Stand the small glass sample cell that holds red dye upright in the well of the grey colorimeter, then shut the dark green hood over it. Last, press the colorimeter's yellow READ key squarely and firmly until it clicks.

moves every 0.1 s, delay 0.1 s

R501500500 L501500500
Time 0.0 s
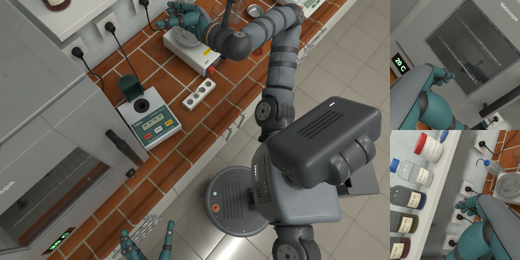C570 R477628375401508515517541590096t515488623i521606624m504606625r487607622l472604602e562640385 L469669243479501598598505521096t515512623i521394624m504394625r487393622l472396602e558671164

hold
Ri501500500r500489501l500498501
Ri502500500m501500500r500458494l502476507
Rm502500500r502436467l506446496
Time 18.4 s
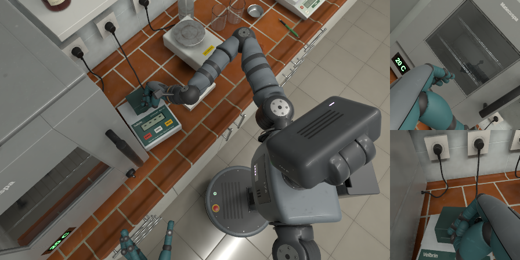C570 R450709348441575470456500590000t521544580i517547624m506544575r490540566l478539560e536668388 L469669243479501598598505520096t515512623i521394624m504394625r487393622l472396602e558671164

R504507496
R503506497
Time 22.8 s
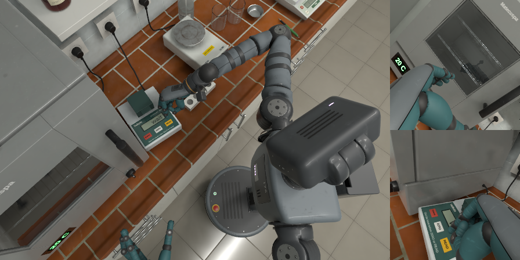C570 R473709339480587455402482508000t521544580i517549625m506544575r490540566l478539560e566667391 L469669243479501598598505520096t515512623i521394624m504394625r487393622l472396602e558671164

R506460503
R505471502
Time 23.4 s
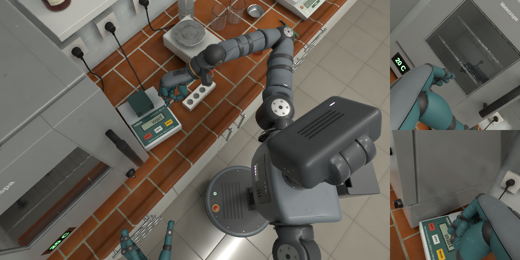C570 R475690340480587455402482508000t521544580i517548625m506544575r490540566l478539560e567668390 L469669243479501598598505520096t515512623i521394624m504394625r487393622l472396602e558671164

hold
hold
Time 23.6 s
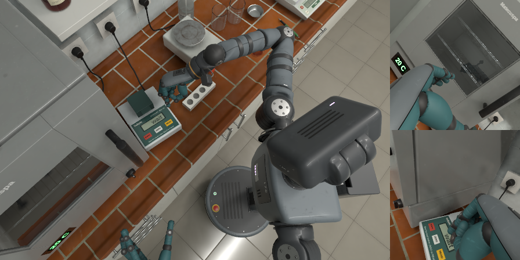C570 R475690340480587455402482508000t521544580i517548625m506544575r490540566l478539560e567668390 L469669243479501598598505520096t515512623i521394624m504394625r487393622l472396602e558671164

Rt500500508i499509503m500499504r500500501
Rt498492529i499527505m499501520r500498513l501498505
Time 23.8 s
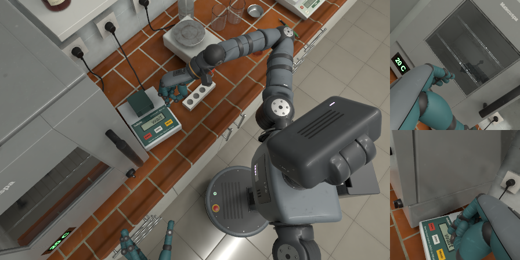C570 R475690340480587455402482508000t521544580i517548625m506544575r490540566l478539560e567667390 L470669243479501598598505520096t515512623i521394624m504394625r487393622l472396602e558671164

Rt496468543i501544503m498522542r498511539l500501526
Rt495449535i503543499m498555545r496547554l497525546
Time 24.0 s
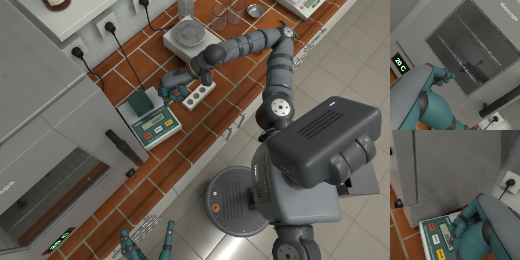C570 R475690340480587455402482508000t521544590i516557627m506543581r490539569l478538561e567667390 L470669243479501598598505520096t515512623i521394624m504394625r487393622l472396602e558671164

Rt496454516i505534495m499554530r496564542l493560539
Rt498470500m500538509r499550518l494563517
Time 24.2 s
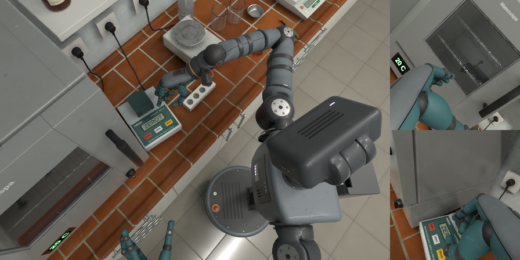C570 R475690340480587455402482508041t517518623i517587629m504562616r488549605l478539586e567667390 L470669243479501598598505520096t515512623i521394624m504394625r487393622l472396602e558671164

Rm500519500r501529500l498539498
Rt500494499r501512498l500516494
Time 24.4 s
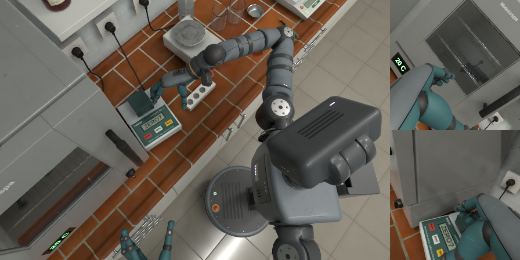C570 R475690340480587455402482508090t515493624i520601626m504597626r486595624l472588609e567667390 L469669243479501598598505520096t515512623i521394624m504394625r487393622l472396602e558671164

Rl500507497
hold
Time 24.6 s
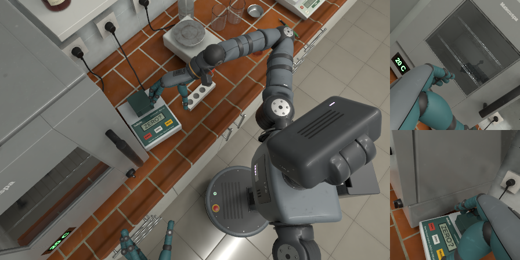C570 R475690340480587455402482508096t515488623i521602625m504604626r487604622l472600604e567667390 L470669243479501598598505520096t515512623i521394624m504394625r487393622l472396602e558671164

hold
hold
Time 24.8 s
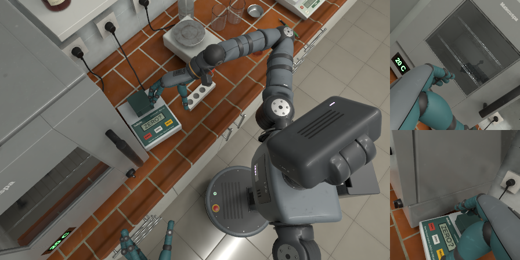C570 R475690340480587455402482508096t515488623i521602625m504606625r487607622l472604602e567667390 L470669243479501598598505520096t515512623i521394624m504394625r487393622l472396602e558671164

hold
hold
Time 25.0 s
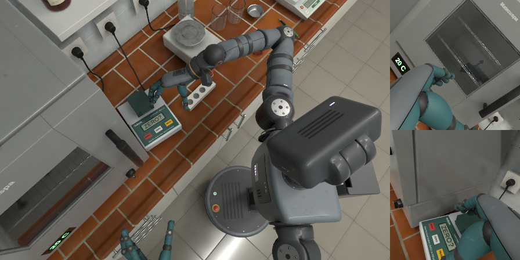C570 R475690340480587455402482508096t515488623i521602625m504606625r487607622l472603603e567667390 L470669243479501598598505520096t515512623i521394624m504394625r487393622l472396602e558671164

hold
hold
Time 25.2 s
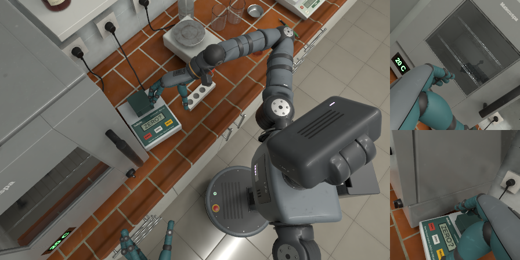C570 R475690340480587455402482508096t515488623i521602625m504606625r487607622l472603603e567667390 L470669243479501598598505520096t515512623i521394624m504394625r487393622l472396602e558671164

hold
hold
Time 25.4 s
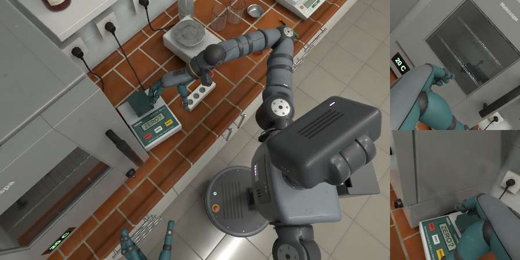C570 R475690340480587455402482508096t515488623i521602625m504606625r487607622l472603603e567667390 L470669243479501598598505520096t515512623i521394624m504394625r487393622l472396602e558671164

hold
hold
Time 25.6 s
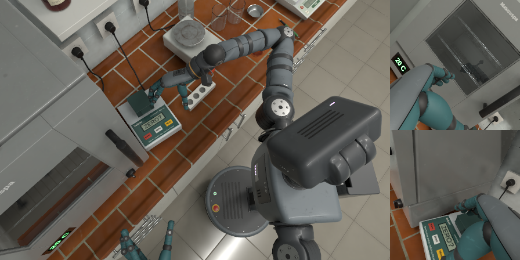C570 R475690340480587455402482508096t515488623i521602625m504606625r487607622l472603603e567667390 L470669243479501598598505520096t515512623i521394624m504394625r487393622l472396602e558671164

hold
hold
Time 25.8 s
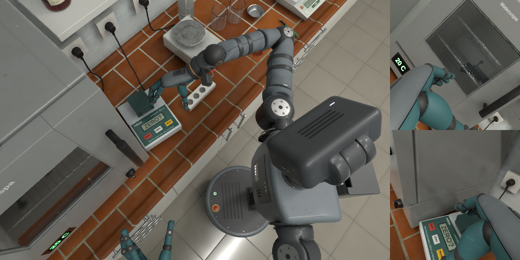C570 R475690340480587455402482508096t515488623i521602625m504606625r487607622l472603603e567667390 L470669243479501598598505520096t515512623i521394624m504394625r487393622l472396602e558671164

hold
hold
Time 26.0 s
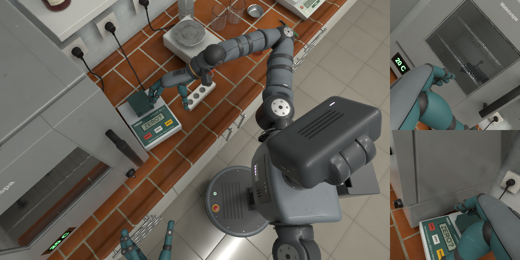C570 R475690340480587455402482508096t515488623i521602625m504606625r487607622l472603603e567667390 L470669243479501598598505520096t515512623i521394624m504394625r487393622l472396602e558671164

done
